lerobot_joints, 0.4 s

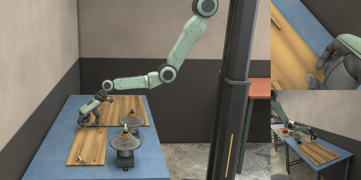R joints -7 20 63 17 -50 -29, 684 143 28, -1 0 -100, 87 48 0, 12, tips 22 34 129, 23 78 130, 8 52 90, -13 48 80. Torso joints 790. Base. Camera 298 1452 678, 9 -95 -30, -99 -10 2
{"j1.pos": -7.5, "j2.pos": 20.4, "j3.pos": 62.7, "j4.pos": 17.1, "j5.pos": -49.5, "j6.pos": -28.7, "grip.pos": 10, "thumb_x.pos": 22.4, "thumb_y.pos": 34.2, "thumb_z.pos": 128.8, "index_x.pos": 23.4, "index_y.pos": 78.3, "index_z.pos": 130.3, "middle_x.pos": 8.0, "middle_y.pos": 52.1, "middle_z.pos": 89.6, "ring_x.pos": -13.4, "ring_y.pos": 48.2, "ring_z.pos": 79.6, "t1.pos": 790.1, "forward.pos": 0.0, "left.pos": 0.0, "turn_left.pos": 0.0}

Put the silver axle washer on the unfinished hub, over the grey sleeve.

{"j1.pos": -7.5, "j2.pos": 20.2, "j3.pos": 62.6, "j4.pos": 17.0, "j5.pos": -49.0, "j6.pos": -28.6, "grip.pos": 10, "thumb_x.pos": 22.4, "thumb_y.pos": 34.2, "thumb_z.pos": 128.8, "index_x.pos": 23.4, "index_y.pos": 78.2, "index_z.pos": 130.2, "middle_x.pos": 8.0, "middle_y.pos": 52.2, "middle_z.pos": 89.7, "ring_x.pos": -13.4, "ring_y.pos": 48.2, "ring_z.pos": 79.7, "t1.pos": 790.1, "forward.pos": 0.1, "left.pos": 0.0, "turn_left.pos": 0.0}
